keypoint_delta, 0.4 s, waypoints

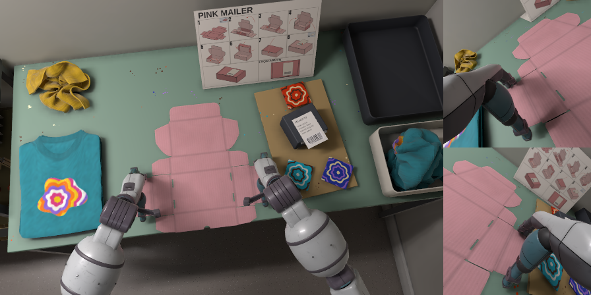R 136 1297 281, 2 99 -12, -11 12 99, 119, tips 21 -14 152, 30 130 154, 6 130 155. L -270 1298 232, 1 99 -12, 11 -12 -99, 119, tips 21 14 152, 30 -130 154, 6 -130 154. Base. Camera 2106, 0 95 30, 100 0 0

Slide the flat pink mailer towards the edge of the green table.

R501502464501498496499502495t500500500i500500500m500498501 L500503460504497495500503494t500500500i500500500m500504501 B500500500
